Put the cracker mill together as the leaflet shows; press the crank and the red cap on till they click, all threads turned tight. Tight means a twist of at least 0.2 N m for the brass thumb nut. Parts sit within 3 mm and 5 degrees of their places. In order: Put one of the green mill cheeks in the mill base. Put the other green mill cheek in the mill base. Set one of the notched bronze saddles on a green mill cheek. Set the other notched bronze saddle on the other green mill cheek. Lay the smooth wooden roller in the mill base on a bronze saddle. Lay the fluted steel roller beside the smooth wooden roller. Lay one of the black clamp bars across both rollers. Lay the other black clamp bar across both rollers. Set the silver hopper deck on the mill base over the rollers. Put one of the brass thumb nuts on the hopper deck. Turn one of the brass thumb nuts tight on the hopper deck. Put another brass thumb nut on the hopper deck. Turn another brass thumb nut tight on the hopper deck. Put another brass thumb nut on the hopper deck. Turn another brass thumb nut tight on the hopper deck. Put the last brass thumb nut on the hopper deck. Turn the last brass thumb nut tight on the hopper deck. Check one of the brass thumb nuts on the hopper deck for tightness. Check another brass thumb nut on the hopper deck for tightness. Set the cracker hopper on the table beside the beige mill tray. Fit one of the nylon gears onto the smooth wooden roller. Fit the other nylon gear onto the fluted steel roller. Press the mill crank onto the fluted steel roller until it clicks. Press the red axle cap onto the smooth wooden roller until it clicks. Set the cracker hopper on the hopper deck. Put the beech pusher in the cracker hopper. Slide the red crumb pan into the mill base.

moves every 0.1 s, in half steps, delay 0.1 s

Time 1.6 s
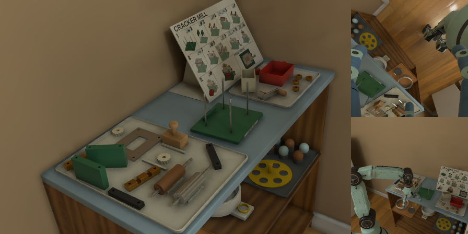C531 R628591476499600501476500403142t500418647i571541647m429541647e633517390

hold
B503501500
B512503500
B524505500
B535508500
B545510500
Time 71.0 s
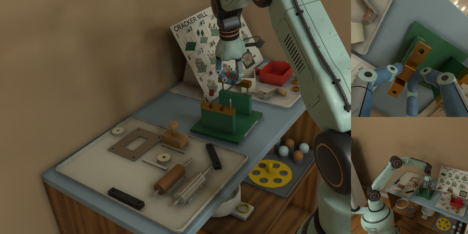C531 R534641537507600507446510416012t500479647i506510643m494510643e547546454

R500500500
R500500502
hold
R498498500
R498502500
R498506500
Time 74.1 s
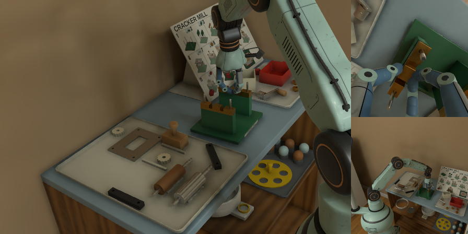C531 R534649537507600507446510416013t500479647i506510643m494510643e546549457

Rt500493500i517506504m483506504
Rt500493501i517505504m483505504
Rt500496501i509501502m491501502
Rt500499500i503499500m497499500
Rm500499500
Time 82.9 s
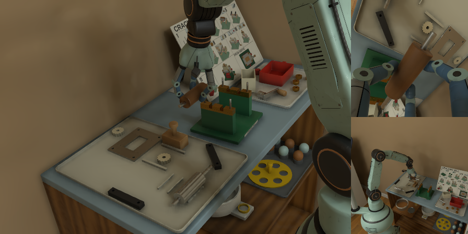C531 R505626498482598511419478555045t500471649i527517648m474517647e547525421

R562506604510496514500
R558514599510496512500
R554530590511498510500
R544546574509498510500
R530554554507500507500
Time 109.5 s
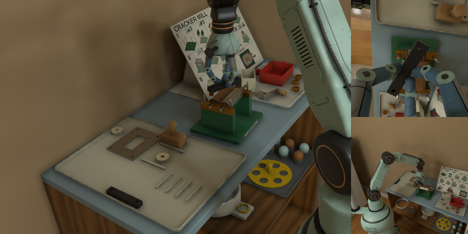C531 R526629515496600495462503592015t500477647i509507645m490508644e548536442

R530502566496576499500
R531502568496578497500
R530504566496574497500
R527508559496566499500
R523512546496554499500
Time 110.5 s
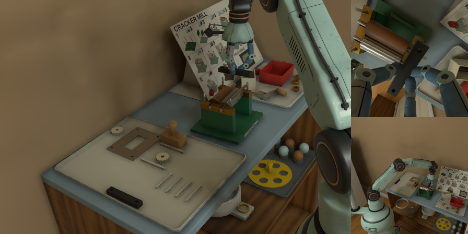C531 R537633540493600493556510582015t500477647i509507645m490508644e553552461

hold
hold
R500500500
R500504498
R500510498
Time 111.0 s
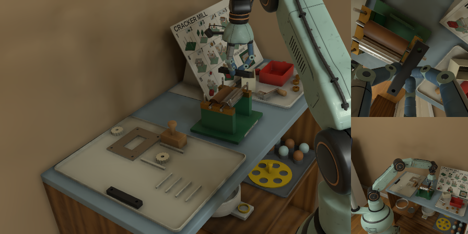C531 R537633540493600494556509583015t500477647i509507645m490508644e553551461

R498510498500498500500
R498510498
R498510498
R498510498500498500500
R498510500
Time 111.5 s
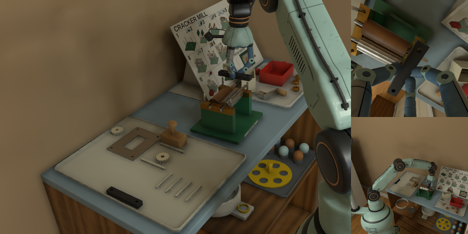C531 R536636540493600494555509583015t500477647i509507645m490508644e553551461

R500510500
R500510500
R500510500
R500512500t500515493i502492498m498492499
R500510500
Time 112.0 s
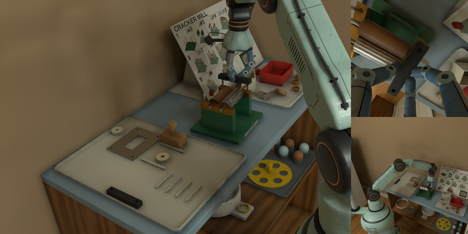C531 R536639540493600494554509584015t500477647i509507645m490508644e552552461

R500510500
R500510500
R500510500
R500510500
R500512500
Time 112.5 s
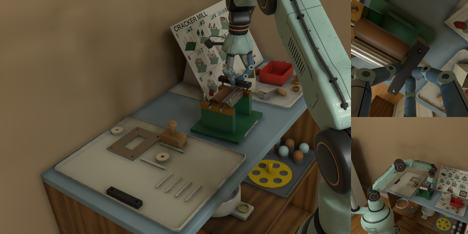C531 R536641540493600494554509584016t500477647i509508644m490508644e552553462

R500512500
R500510500
R500508500
R500508500
R500510500
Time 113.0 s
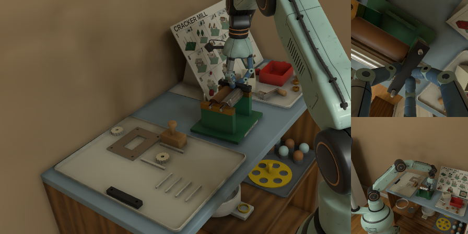C531 R536644540493600494554509584016t500477647i509508644m490508644e552554463

R500510500
R500512500
R500500500
hold
hold
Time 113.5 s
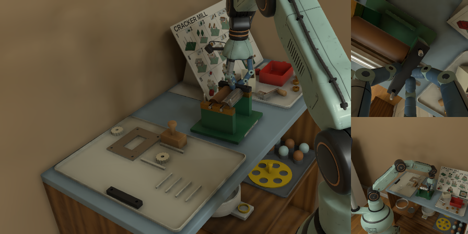C531 R536645540493600494554509584016t500477647i509508644m490508644e552554463

hold
hold
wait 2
R500498500503500496500
R500496500503500494500
R500496498503500492500
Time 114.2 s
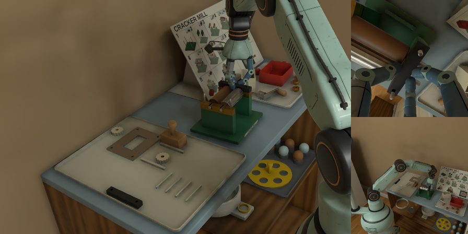C531 R536645540494600495554507584016t500477647i509508644m490508644e551554462

R500496500503500492500
R498500500
hold
R500502500
R502502498
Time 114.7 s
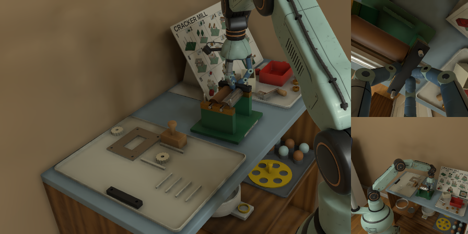C531 R536645540498600497555504584016t500477647i509508644m490508644e550553462

hold
hold
R502502500
hold
R502502502
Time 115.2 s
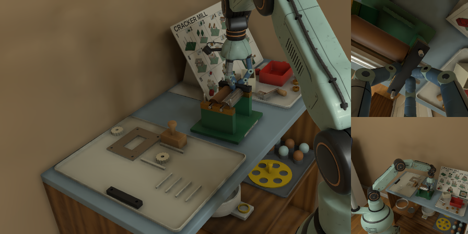C531 R536645540498600497555504584016t500477647i509508644m490508644e550553462

hold
R500502500
hold
R500506500
R502510500
R500500500
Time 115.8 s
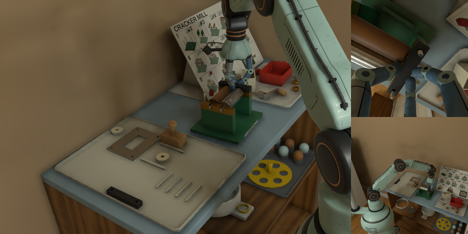C531 R536645540498600497555504584016t500477647i509508644m490508644e551553462

hold
hold
hold
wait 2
Rt500514495i500494500m499493499
Rt500507498i500497500m500497500
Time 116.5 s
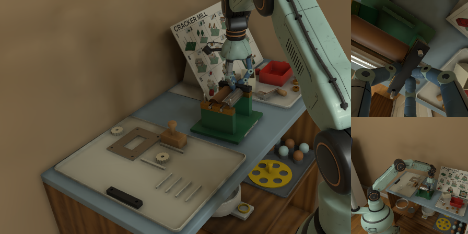C531 R536645540498600497555504584016t500477647i509508644m490508644e550553462

Rt500499500i501500500m499500500
Rt500497500i503501500m498501500
Rt500495500i505501500m496501500
Rt500493500i511504501m489505501
Ri512505502m488505502
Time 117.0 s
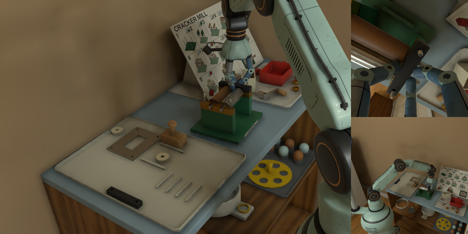C531 R536645540498600497555504584022t500474647i513510644m488510644e550553462

Rt500495500i509504502m491503502
Rt500496499m495501501
hold
Rt500501500i501500500
Rt500505500i501500500
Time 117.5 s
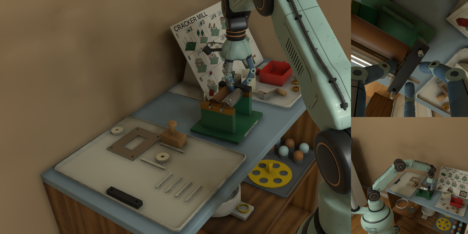C531 R536645540498600497555504584042t500467646i523514647m477514646e550553462

hold
Rt500501500i502501500m498501500
R502496500i502501500
R502490500
R498482498500498500500
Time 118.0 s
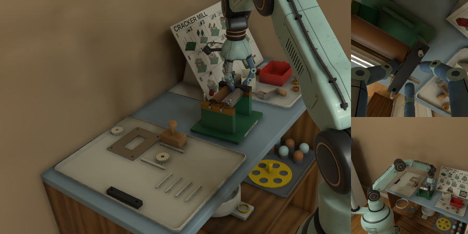C531 R537644540498600497555504584042t500471646i525515647m475514646e551553461

R493474493500494500500
R483468479500482500500
R469466464500468502500
R454470450500454502500
R442476434502440502500
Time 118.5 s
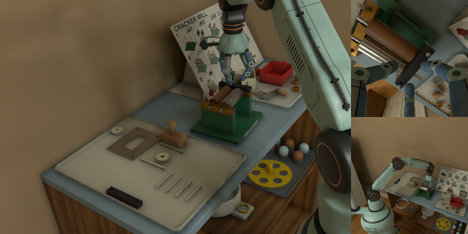C531 R532637534498600497539504592043t500470646i525515647m475515646e548546454

R434482424502430502500
R430486419500428500500
R429488417500426500500
R429492417500426502500
R430494419500428502500
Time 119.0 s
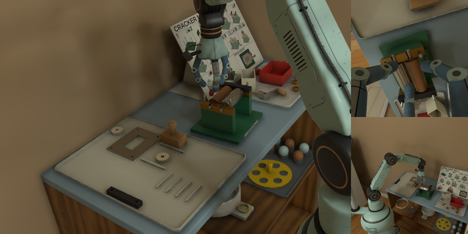C531 R513633512499600498472502596043t500470646i525515647m475515646e541536438

R432496420500428502500
R430498419500428502500
R429500417500426502500
R430500419500428502500
R429500417500426500500
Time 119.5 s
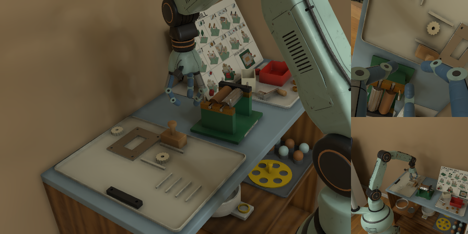C531 R494632490499600499417500555043t500470646i525515647m475515646e537531425

R430504419500428500500
R429508417498426502500
R431516417498426502500
R432528420500428500500
R430540419500428500500
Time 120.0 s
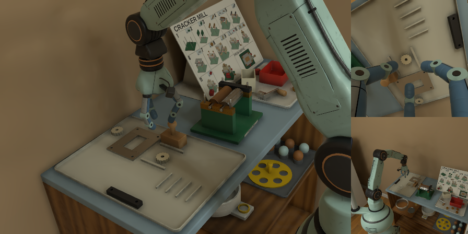C531 R474635467500600499401500488043t500470646i525515647m475515646e530531418

R432548422500430502500
R435556426500434502500
R443562432500440502500
R449562439500446502500
R461552455500458500500
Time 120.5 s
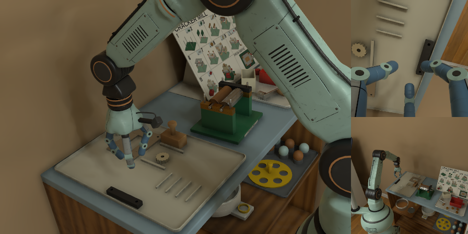C531 R458648449501600500424501435043t500470646i525515647m475515646e520536415

R476538472498474500500
R488524486498486502500
R495514493500494502500
hold
hold
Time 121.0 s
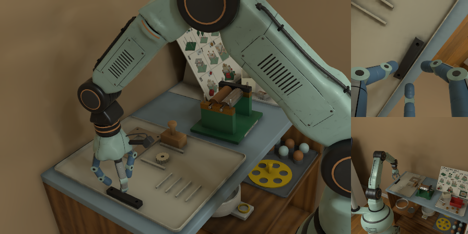C531 R452657441501600500441500419043t500470646i525515647m475515646e513541414

R500500500
R500506500
R498512502
R498518502
R498526502
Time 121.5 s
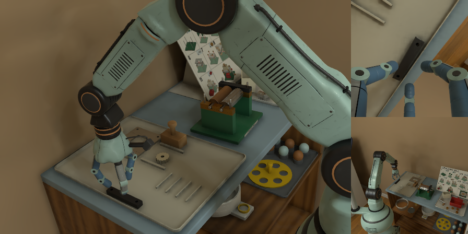C531 R451660441500600500441500419043t500470646i525515647m475515646e512543414

R498528502
R498528502
R500526500
R500522500
R500514500
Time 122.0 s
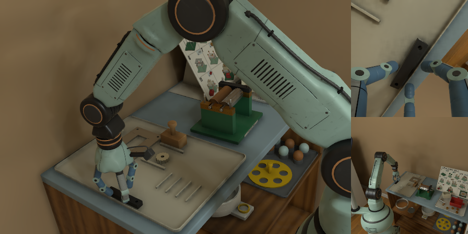C531 R451667442500600500441500419043t500470646i525515647m475515646e509546416

R500508500
R503504505
R508502512
R510500514
R510500514
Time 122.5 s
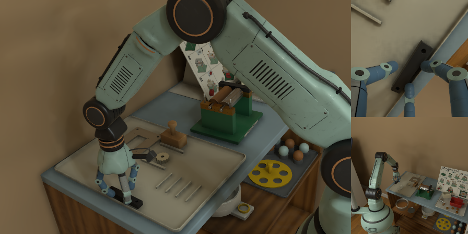C531 R452668443500600500441500419043t500470646i525515647m475515646e508547417

R510504514
R508510512
R504510503
R497504495
hold
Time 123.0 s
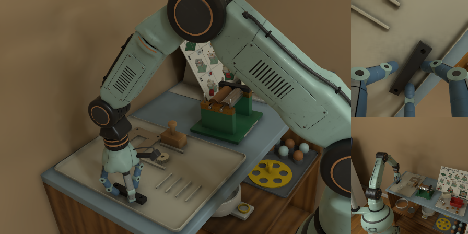C531 R454670445500600500441500419043t500470646i525515647m475515646e509547418

R498500498
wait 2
Rt500504500i496497500m504498500
hold
Rt500504500i496497500m504498500
Rt500504500i496498500m504498500
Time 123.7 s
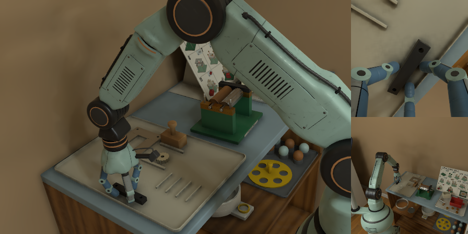C531 R453670445500600500441500419036t500474646i522513647m478513646e509547418

Rt500504500i496498500m504498500
Rt500504500i496498500m504497500
Rt500499500i496497500m504497500
Ri500499500m504497500
Rt500501500i499499500m501499500
